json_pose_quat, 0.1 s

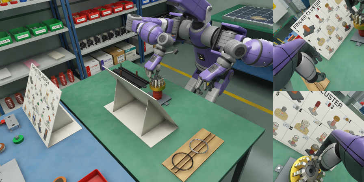R 491 6 155, 0 -1 -100, 100 -5 0, 4, tips 16 33 124, 16 59 125, 7 45 63, -11 43 56. L 440 305 203, 1 0 -100, -90 43 -1, 33, tips 15 -22 124, 24 -71 125, 6 -71 125, -10 -40 66. Base. Camera 1175 740 794, -49 -65 -58, -76 64 -7
{"right": {"position": [0.491, 0.006, 0.155], "rotation": [0.003, 0.724, 0.690, -0.005], "gripper": 0.004, "thumb": [0.016, 0.033, 0.124], "index": [0.016, 0.059, 0.125], "middle": [0.007, 0.045, 0.063], "ring": [-0.011, 0.043, 0.056]}, "left": {"position": [0.440, 0.305, 0.203], "rotation": [0.002, -0.536, 0.844, -0.002], "gripper": 0.033, "thumb": [0.015, -0.022, 0.124], "index": [0.024, -0.071, 0.125], "middle": [0.006, -0.071, 0.125], "ring": [-0.010, -0.040, 0.066]}, "base": [0.000, 0.000, 0.000]}

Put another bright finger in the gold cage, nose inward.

{"right": {"gripper": 0.006, "thumb": [0.016, 0.031, 0.124], "index": [0.016, 0.061, 0.125]}, "left": {"position": [0.440, 0.305, 0.204], "gripper": 0.034}}
